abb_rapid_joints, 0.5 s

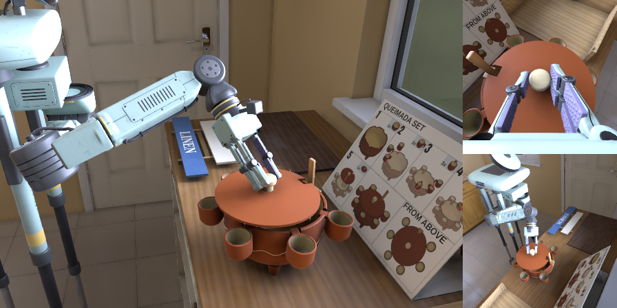R joints 95 101 -66 112 -115 94 70, 651 -402 205, 39 -60 -70, -84 -55 1, 35. Torso joints 607. Base. Camera 420 -1077 629, 20 86 -47, 97 -22 1
MoveAbsJ [95.0,101.5,-66.5,111.6,-114.7,94.4,69.7], vmax, fine, tool0;
g_MoveTo 34.6;
Set_torso [607.2];
Set_base [0.0,0.0,0.0];

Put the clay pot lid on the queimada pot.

MoveAbsJ [93.2,101.8,-67.3,110.7,-115.3,94.4,70.7], vmax, fine, tool0;
g_MoveTo 23.6;
Set_base [0.0,-0.1,0.0];
